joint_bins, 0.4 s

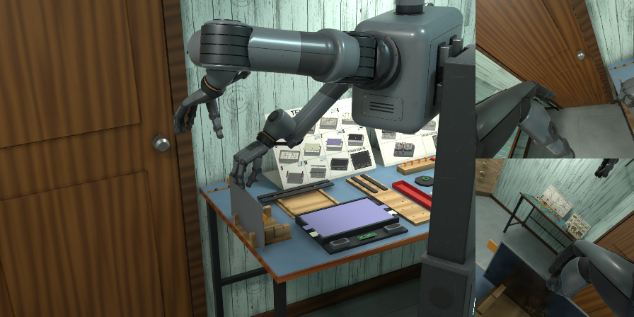R joints 54 42 -97 77 -21 6 86, 545 -6 189, 10 17 -98, 43 88 20, 9, tips 17 34 123, 25 60 125, 6 60 125, -13 40 67. L joints 84 86 -88 118 -116 54 -117, 529 199 437, 0 1 -100, -100 0 0, 96, tips 17 13 122, 29 -106 123, 6 -107 125, -18 -107 121. Torso joints 901. Base. Camera -432 1310 968, 56 -73 -39, -81 -59 -5

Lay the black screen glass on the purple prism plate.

115 119 137 112 128 133 117 24 128 128 128 128 128 128 128 128 128 128 128 128 128 128 128 128 128 128 128 255 128 128 128 128 128 128 128 128 128 128 128 128 128 128 128 128
